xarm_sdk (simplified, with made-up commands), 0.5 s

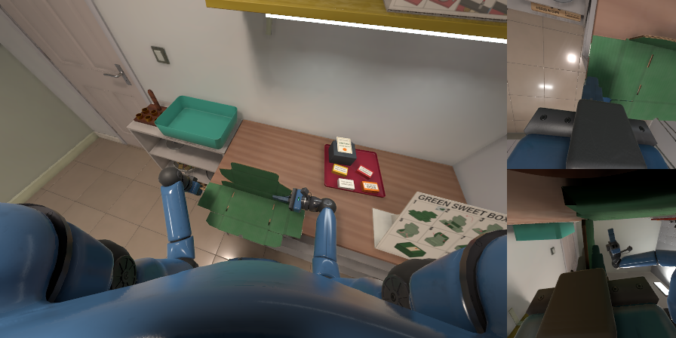R 442 -83 923, 28 93 -23, -96 26 -13, 6. L 443 285 921, 21 -15 -97, -27 -96 9, 0. Base. Camera 101 5 1660, 55 3 -83, 5 -100 0
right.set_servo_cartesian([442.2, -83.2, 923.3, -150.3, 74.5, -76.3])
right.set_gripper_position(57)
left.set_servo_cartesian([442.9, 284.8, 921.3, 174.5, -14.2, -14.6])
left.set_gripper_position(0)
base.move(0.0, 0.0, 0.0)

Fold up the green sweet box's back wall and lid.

right.set_servo_cartesian([423.1, -77.9, 917.1, -114.8, 60.2, -43.0])
right.set_gripper_position(36)
left.set_servo_cartesian([442.1, 283.6, 921.4, 174.7, -14.2, -14.5])
left.set_gripper_position(3)
base.move(-0.1, -0.1, 0.0)
